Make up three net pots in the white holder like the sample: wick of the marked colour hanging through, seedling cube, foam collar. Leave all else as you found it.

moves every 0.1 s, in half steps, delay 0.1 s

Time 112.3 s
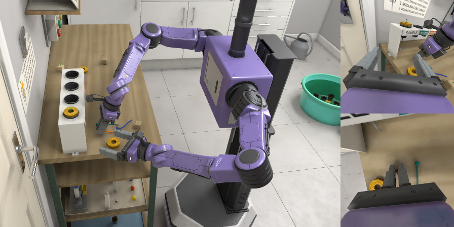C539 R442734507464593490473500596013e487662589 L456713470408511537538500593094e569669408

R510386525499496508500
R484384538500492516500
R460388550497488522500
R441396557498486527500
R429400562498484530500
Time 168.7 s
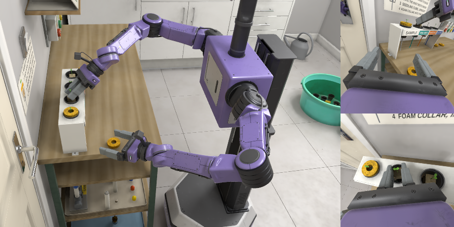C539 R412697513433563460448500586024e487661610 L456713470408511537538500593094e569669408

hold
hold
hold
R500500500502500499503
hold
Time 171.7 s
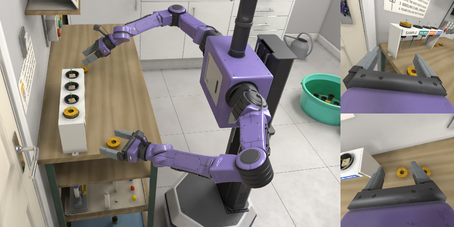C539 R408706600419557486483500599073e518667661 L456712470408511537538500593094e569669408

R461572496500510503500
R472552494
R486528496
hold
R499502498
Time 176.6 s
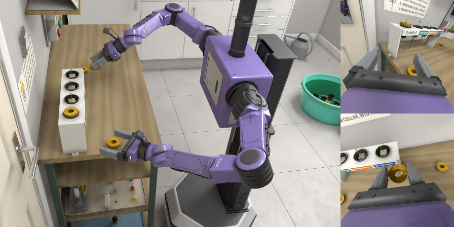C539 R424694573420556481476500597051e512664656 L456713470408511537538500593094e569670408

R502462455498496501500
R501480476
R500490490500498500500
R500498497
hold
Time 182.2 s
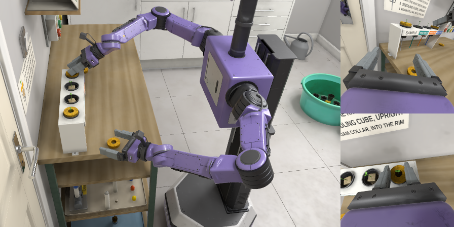C539 R403695558420555478474500597039e496662637 L456713470408511537538500593094e569670408

R501478502
R517454505499502498500
R534434511500506500500e515476516
R553440534500512500500e529480536
R557458562500516500503
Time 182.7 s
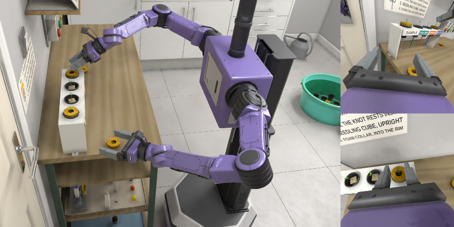C539 R406688559420556480476500597039e498660638 L456713470408511537538500593094e569670407

R538498593500518500500
R513532610500518500506
R491558617500518500500
R481568617500516500505
R477570616500516500500
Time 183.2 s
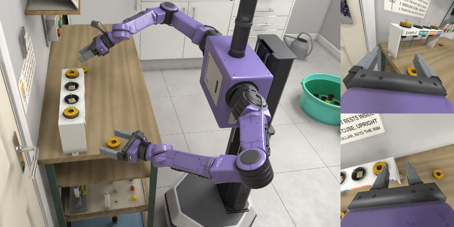C539 R410690579418556490488500599051e506661650 L456713470408511537538500593094e569670407

R477570616500516500504
R477570616502516499500
R477570616500516500504
R478572617500516500500
R479568614500514500513
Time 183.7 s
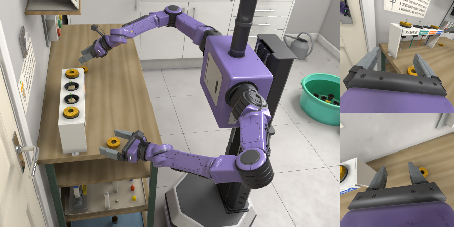C539 R405705603417556499499500600059e513667657 L456713470408511537538500593094e569670407

R481566607500514500500
R484558595500512500500
R486544572500510500500
R490532552
R495516529500504500500
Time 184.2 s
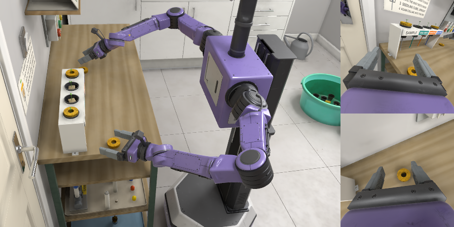C539 R401718623417556507508500600072e517671661 L456713470408511537538500593094e569670407

hold
hold
hold
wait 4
R497508500
R494520499500500500497
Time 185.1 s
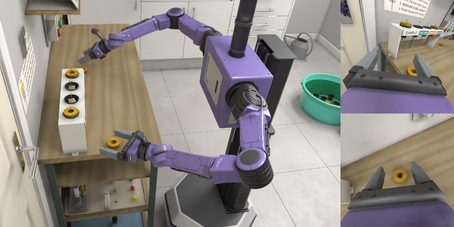C539 R400719626418556508510500600072e518671661 L456713470408511537538500593094e569670408

R490540500
R486554501
R486560501
R488560502500500500491e484526487
R493548501e491522492
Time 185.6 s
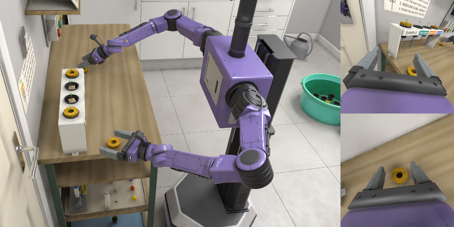C539 R398729626418556508510500600060e515673659 L456713470408511537538500593094e569670408

R497536500
hold
hold
R500502500
R500500500500500500493
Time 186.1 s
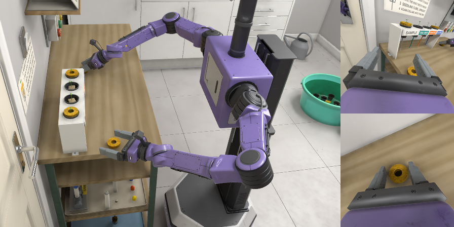C539 R397734626418556508510500600060e513676658 L456713470408511537538500593094e569670408

hold
hold
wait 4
R500500500500500500497
hold
hold
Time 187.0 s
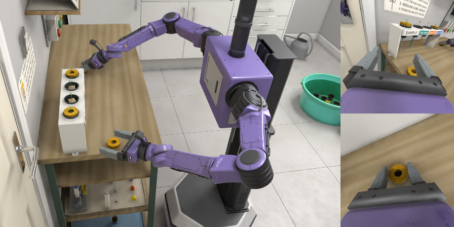C539 R397735626418556508510500600052e513676657 L456713470408511537538500593094e569670407

hold
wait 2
R500486500
R503470500
R512442503500498500500
R527420504500496500500
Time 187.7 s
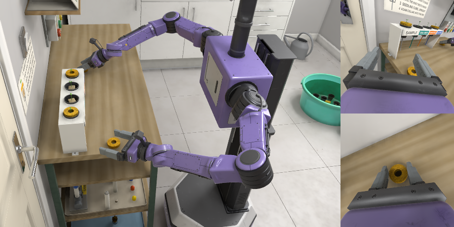C539 R397732626418556508509500600050e514676658 L456713470408511537538500593094e569670408

R544398503500494500500
R554390498500492500500
R559392471500490500500
R558404441500488500500
R550424409500488500500
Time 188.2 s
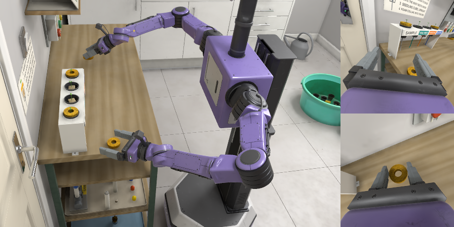C539 R407711625417556503504500600050e524671664 L456712470408511537538500593094e569670407

R541444388502488499500
R534460373502488499500
R529468367500490500500
R528472365500490500500
R526472366500490500500e444482462
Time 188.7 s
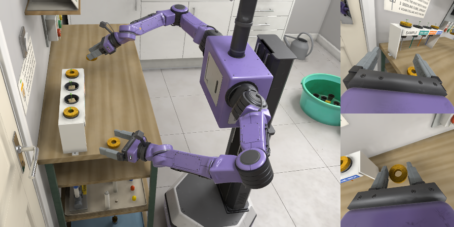C539 R416700600417556497496500600050e521667663 L456713470408511537538500593094e569670408

R528472368500490500500e441482455 Le493494501
R529470367500490500500e439480449
R529472367500490500500
R529472367500490500500
R529472367500490500500
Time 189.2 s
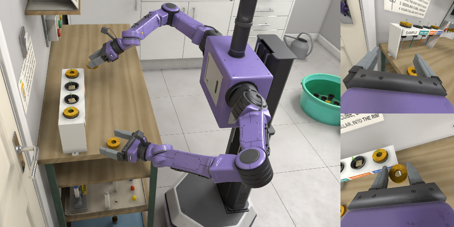C539 R422694572418556491489500599050e508663653 L456713470408511537538500593094e569669408

R529470369500490500500
R527474376500490500500
R524476389500490500500
R520482413
R514486440
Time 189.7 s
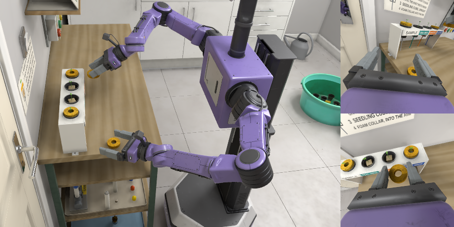C539 R428689548418556486483499598050e497656636 L456713470408511537538500593094e569669408

R508492468
R504496486498498501500
hold
R500500500
hold
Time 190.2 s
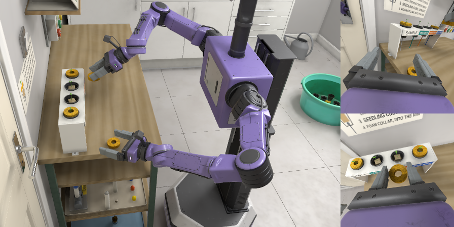C539 R430687540418556484481500598050e495654630 L456713470408511537538500593094e569669408

hold
hold
R489500499
R473498496
R448498490
R428496486
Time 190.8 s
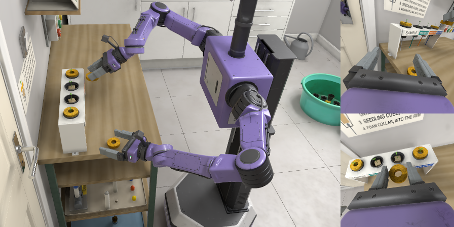C539 R427687540418556484480500598050e494654630 L456713470408511537538500593094e569669408

R411496484
R405496484
R416508485
R437520489e483526465
R464534493
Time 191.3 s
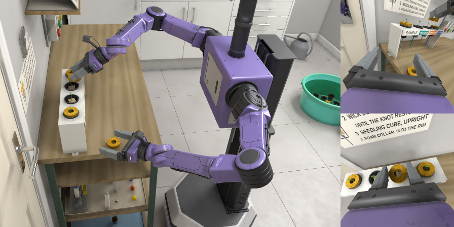C539 R411687536419556484481500598050e491657621 L456713470408511537538500593094e569669408

R483538498500500500500
R498536501
R504530502
R505524503
R503518500
